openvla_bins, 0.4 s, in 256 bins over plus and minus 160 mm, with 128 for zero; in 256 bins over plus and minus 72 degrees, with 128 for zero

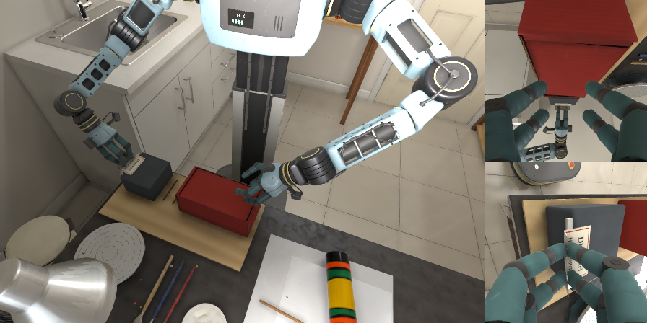R -380 -8 884, 48 71 52, 79 -9 -60, 0, tips 18 -6 130, 19 5 131, -19 6 131, -19 -5 131. L 12 71 756, -70 28 66, -31 72 -62, 40, tips 19 28 131, 19 -28 131, -19 -28 131, -19 28 131. Base. Camera 785, 4 -64 -76

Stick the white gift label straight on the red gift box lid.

138 119 111 132 120 134 0 128 128 128 128 128 128 128 128 128 128 128 128 128 128 128 128 128 128 91 128 128 128 128 128 128 128 128 128 128 128 128 128 128 128
